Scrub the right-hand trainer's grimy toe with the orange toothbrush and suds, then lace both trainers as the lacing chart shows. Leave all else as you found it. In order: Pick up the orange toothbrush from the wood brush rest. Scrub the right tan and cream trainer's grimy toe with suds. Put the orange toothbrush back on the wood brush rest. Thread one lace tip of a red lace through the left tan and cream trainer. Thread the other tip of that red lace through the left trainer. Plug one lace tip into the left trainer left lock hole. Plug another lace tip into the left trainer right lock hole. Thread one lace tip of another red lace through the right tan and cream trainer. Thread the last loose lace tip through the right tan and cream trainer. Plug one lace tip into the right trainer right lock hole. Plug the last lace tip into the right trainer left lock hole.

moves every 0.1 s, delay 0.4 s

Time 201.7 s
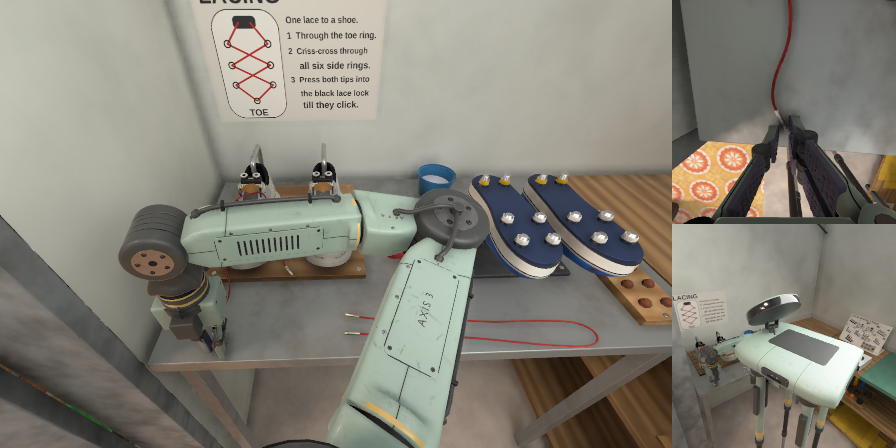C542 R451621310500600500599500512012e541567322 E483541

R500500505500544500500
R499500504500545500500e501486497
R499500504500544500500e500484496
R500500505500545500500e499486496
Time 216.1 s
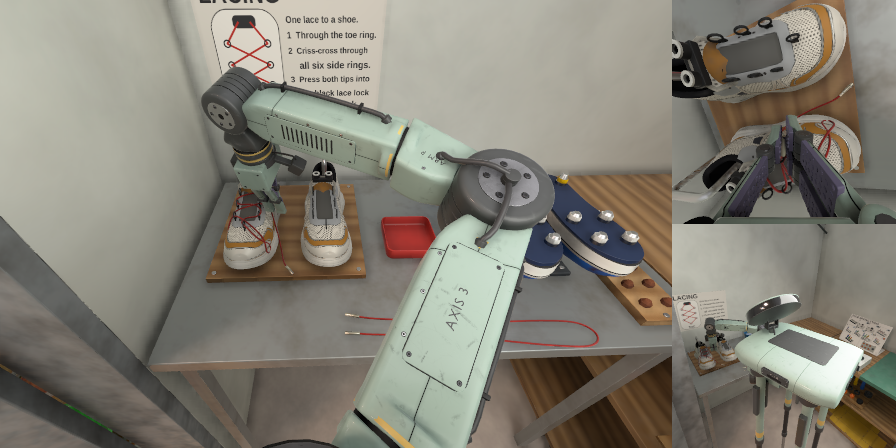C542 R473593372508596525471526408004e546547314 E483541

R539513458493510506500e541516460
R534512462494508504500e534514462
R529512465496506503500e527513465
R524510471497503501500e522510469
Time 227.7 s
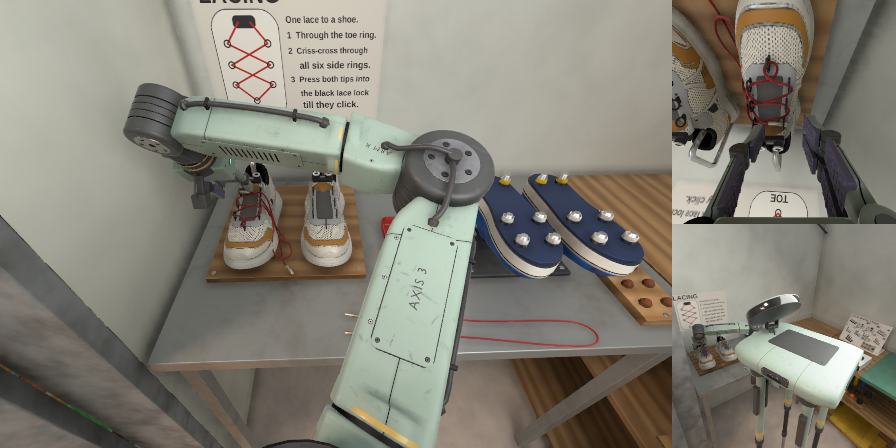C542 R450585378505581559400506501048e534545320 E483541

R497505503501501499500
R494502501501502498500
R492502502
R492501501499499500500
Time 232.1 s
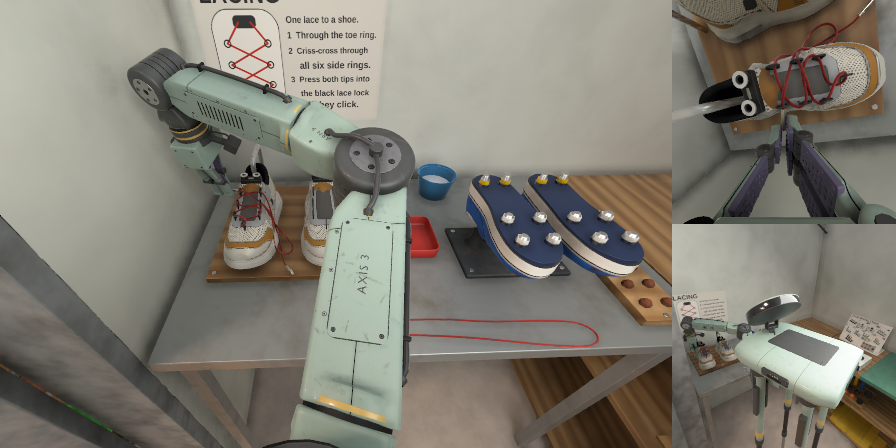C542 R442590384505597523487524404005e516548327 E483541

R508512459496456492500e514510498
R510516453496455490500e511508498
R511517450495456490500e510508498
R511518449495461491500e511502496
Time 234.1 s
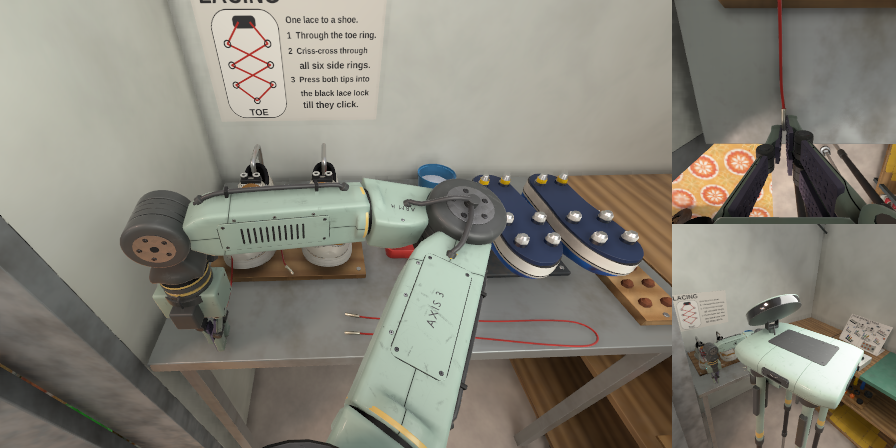C542 R453617314500600499600500503005e543562320 E483541

hold
hold
hold
R500500500500499500510
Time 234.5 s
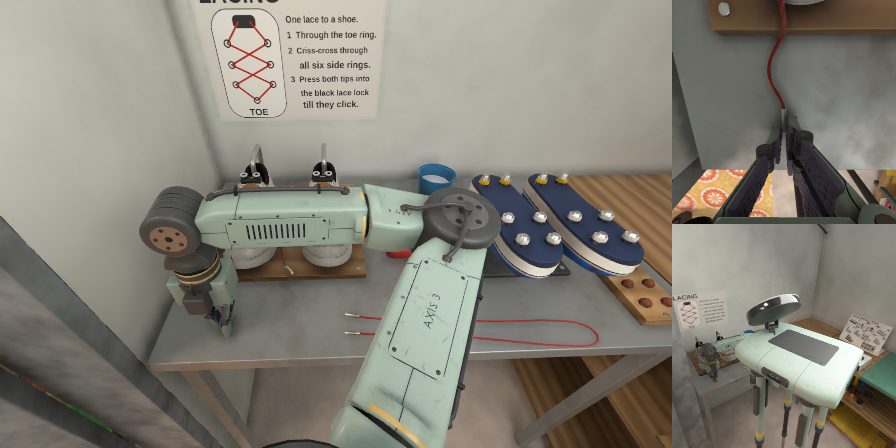C542 R453621320500600499600500503005e543565321 E483541

R500500500500499500506e500494499
Re500494499
hold
R500496500500506500524
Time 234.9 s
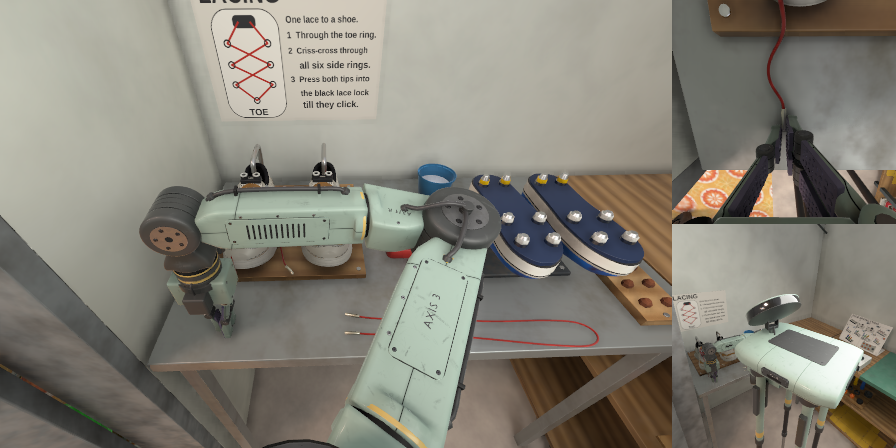C542 R453621320500600500600500503005e543565321 E483541

R500488502500515500500
R500487504500525500500
R500492506500536500500
R500498507500542500500e499486497
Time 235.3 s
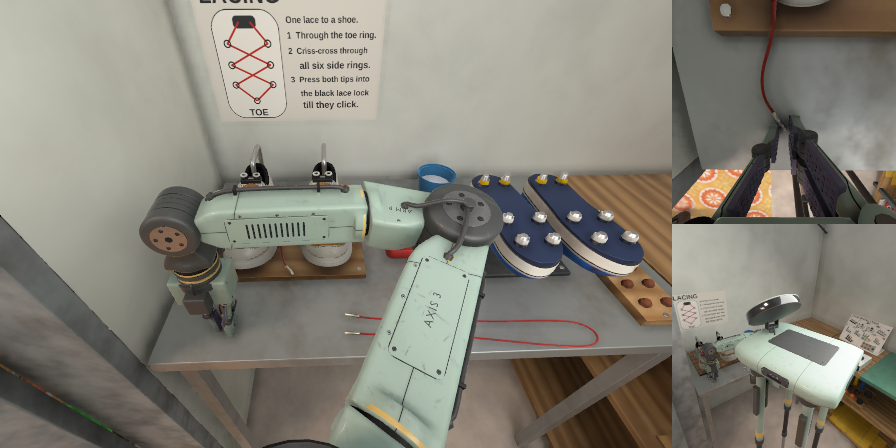C542 R453621320500600500600500504012e543564320 E483541

R500500507500544500500e499486497
R500500507500544500500e499487497
R500500507500545500500e499488497
R500500507500545500500e499487497
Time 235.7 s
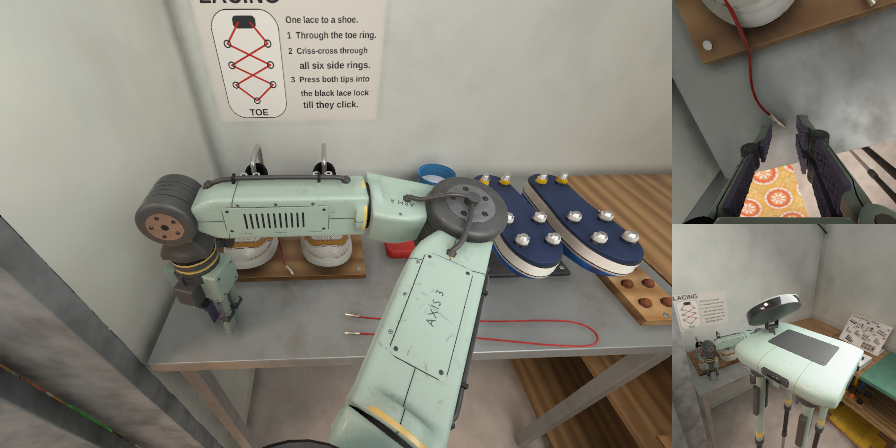C542 R453616321500600500595500468035e543560320 E483541

R499500507500544500500e499487497
R500500507500544500500e498487497
R500500507500545500500e498488497
R500499507500545500500e498486496
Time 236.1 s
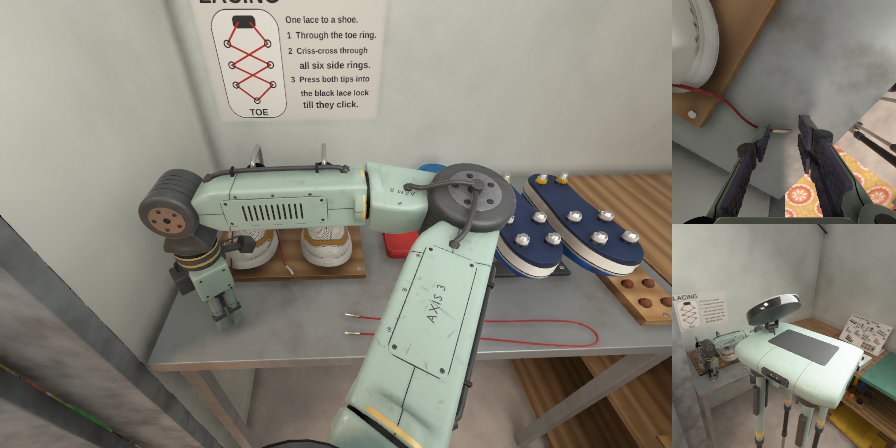C542 R453617324500600500556500417036e543554319 E483541

R500500506500544500500e499496499
R500500507500545500500e500506502
R499500507500544500500e499501501
R500500507500544500500
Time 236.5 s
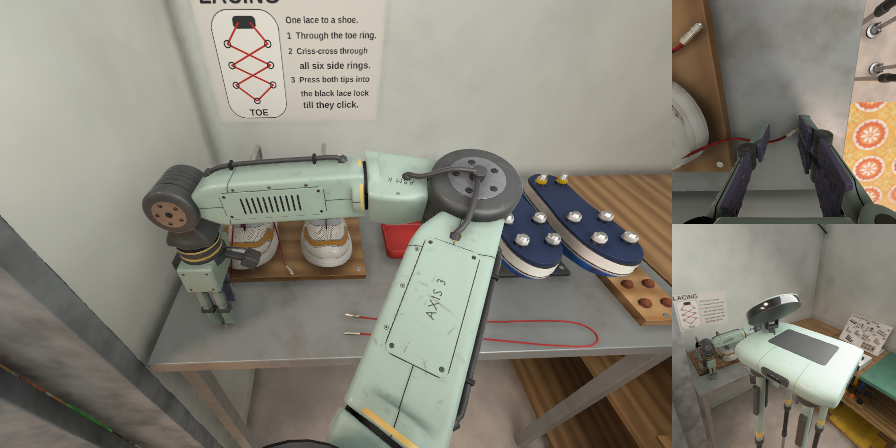C542 R453617327500600500493500400036e542549317 E483541

R500500507500544500500e499502501
R500500507500544500500e500505502
R499500507500544500500
R500500505501535500500
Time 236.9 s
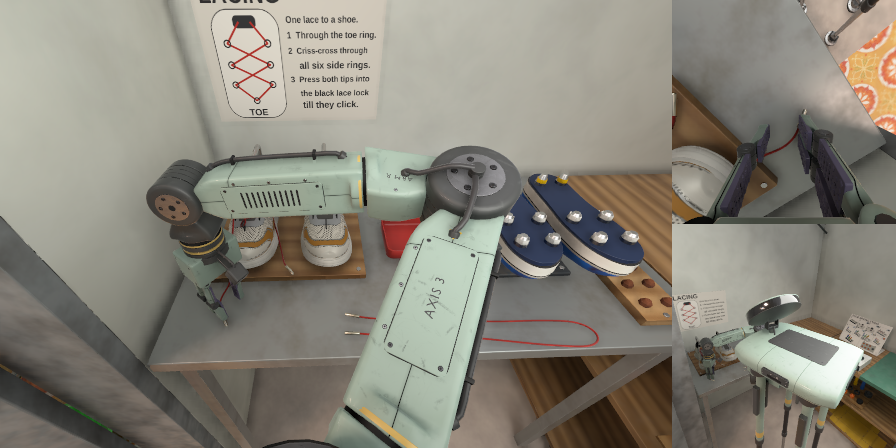C542 R452617330500600500433500426036e542548317 E483541

R500500502500517500500
hold
hold
hold
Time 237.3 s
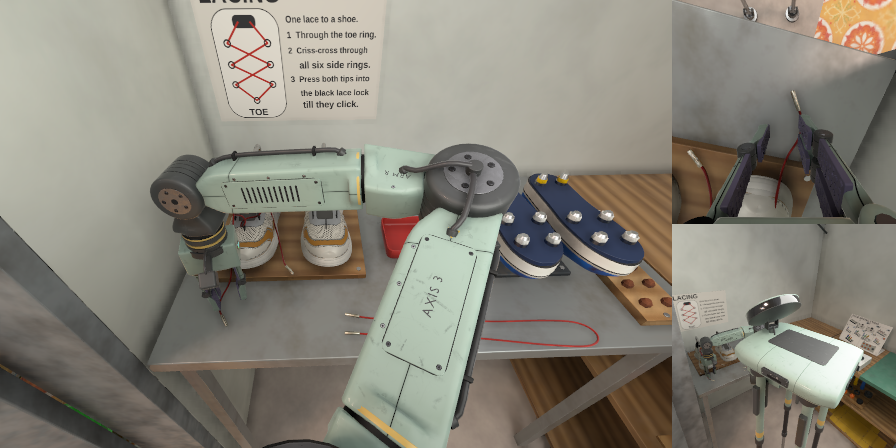C542 R452616333500600500402500482036e541548317 E483541

R494501497501487500482
R488502495500474500500
R485503494500470500500e488508509
R486504495500471500500e488506508
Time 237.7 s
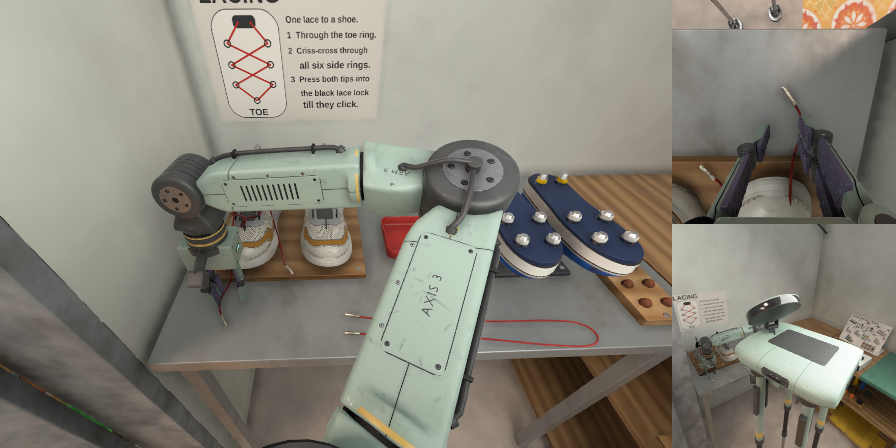C542 R452616334500600500400500497036e541547317 E483541

R492505496500482500500
R497507498
R500509500
R500508500500500500482
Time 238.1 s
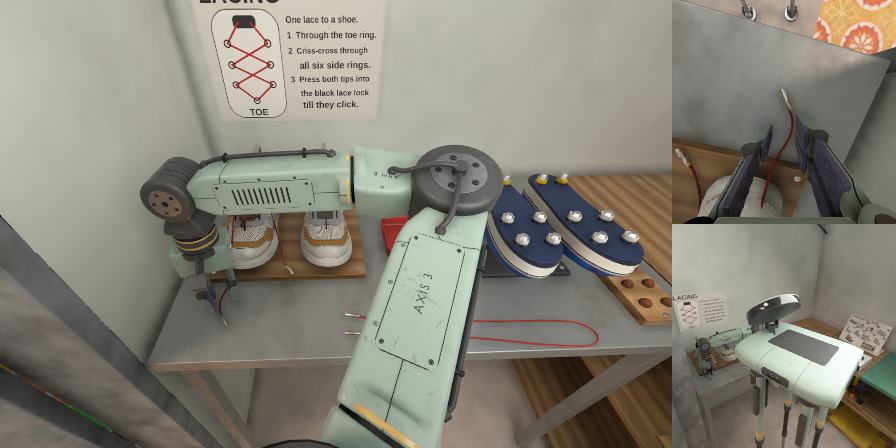C542 R448617332500600500405500468026e538550320 E483541

R500505500
hold
hold
hold
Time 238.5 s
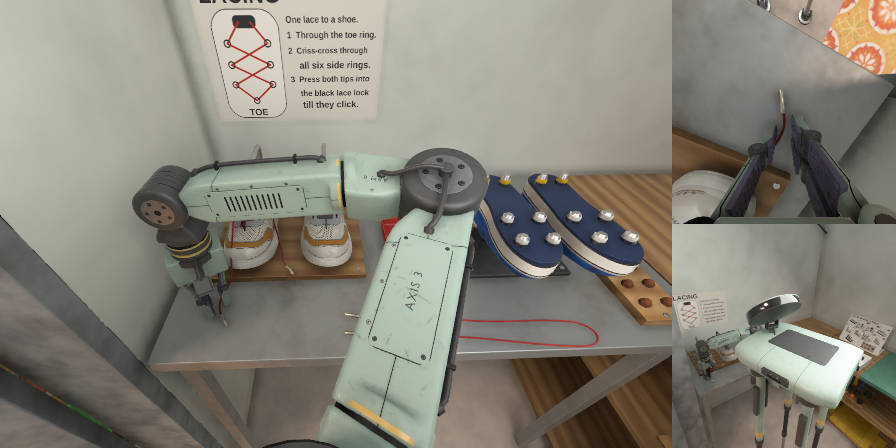C542 R446620331500600500412500453018e536552322 E483541

hold
hold
hold
hold
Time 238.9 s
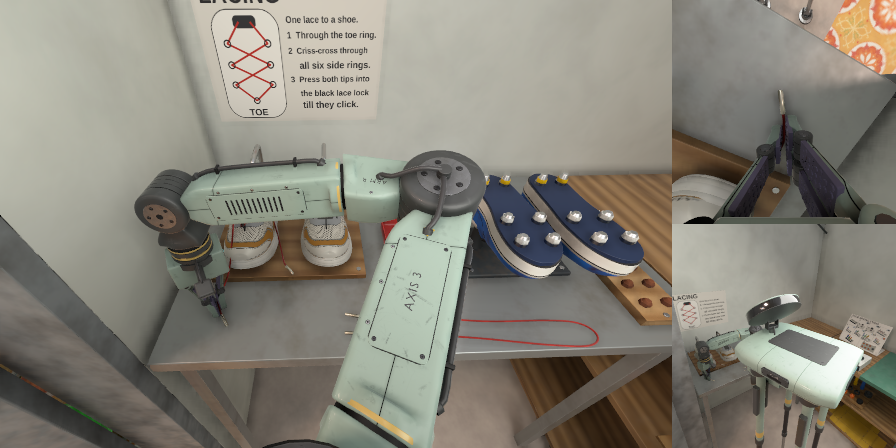C542 R446621331500600500412500453003e536552322 E483541

hold
R500483502
R500464505
R500455509500501500500e499480494
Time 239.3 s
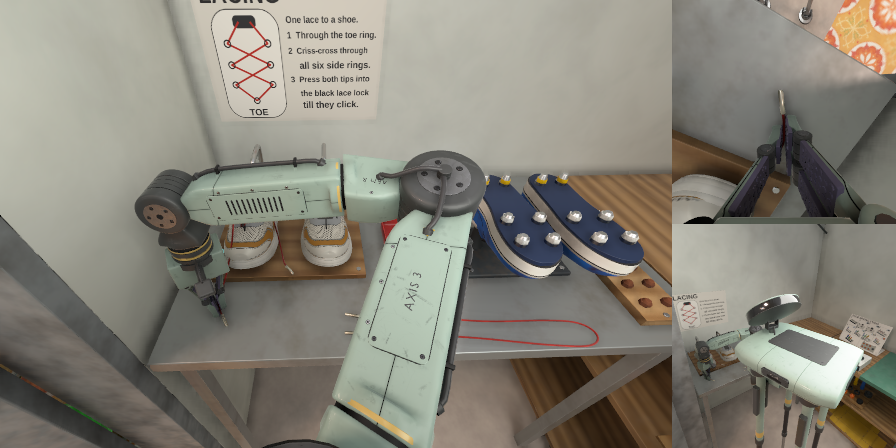C542 R446621331500600500412500453003e536552322 E483541

R501457514500502500500e497480494
R501456525500503500500e494483496
R501456534500504500500e491485498
R501459537500504500500e487485499
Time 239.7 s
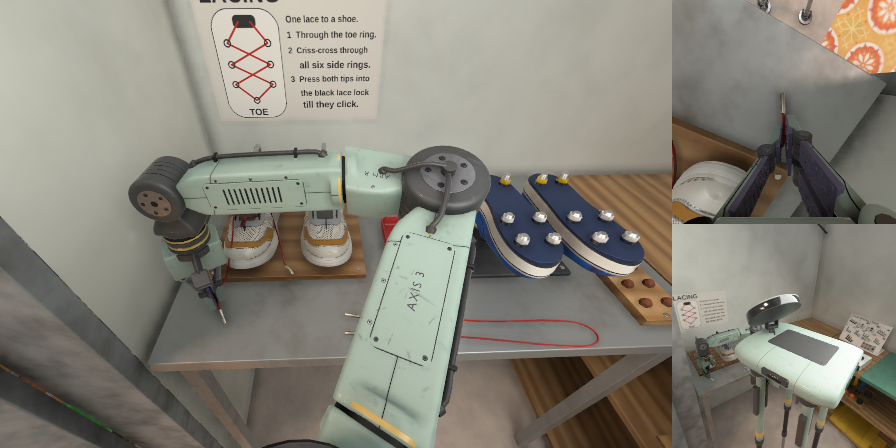C542 R446614332500600500412500453003e536550321 E483541

R502459540501505500500
R502460540501505500500
R502460542501505499500
R502467543501504499500e475489503
